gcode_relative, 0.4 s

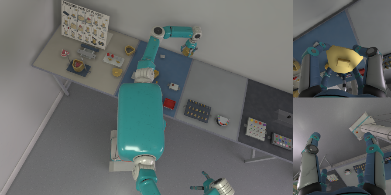R 340 -364 1282, 0 0 -100, 0 100 0, 126, tips 0 -73 123, 72 0 123, 0 72 123, -72 0 123. L 405 627 1090, -1 -2 -100, 100 -5 -1, 75, tips 0 43 123, 46 0 123, 0 -46 123, -49 0 123. Base. Camera -75 -330 2419, 10 38 -92, 100 -2 10

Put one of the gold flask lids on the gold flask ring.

T1 G91 G1 X-1.5 Y0.7 Z0.7
T2 G91 G1 X-3.4 Y1.0 Z0.9 A0.0 B0.0 C0.0 S60.7
T2 M100 (index) 0.0 -1.0 0.0
T2 M100 (middle) -1.0 0.1 0.0
T2 M100 (ring) 0.0 -1.0 -1.0
M100 (base) -48.7 -7.6 6.0
